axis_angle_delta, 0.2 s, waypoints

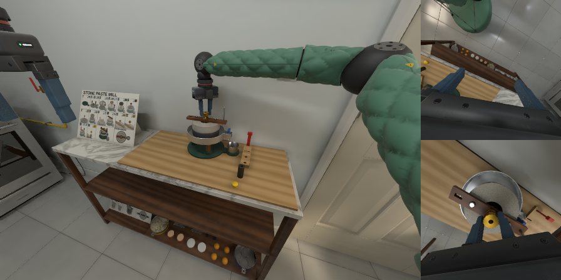R 797 73 212, -1 0 -100, 50 -87 -1, 31. L 376 347 354, 0 0 -100, 0 100 0, 110. Camera 150 10 447, 86 5 -51, 6 -100 0

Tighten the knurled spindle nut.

right position: -0.1 0.0 0.0; rotation: -0.85 -0.06 0.53 0.4; gripper: 3.8
left position: 0.0 -0.1 0.0; rotation: 0.78 -0.62 -0.06 0.1
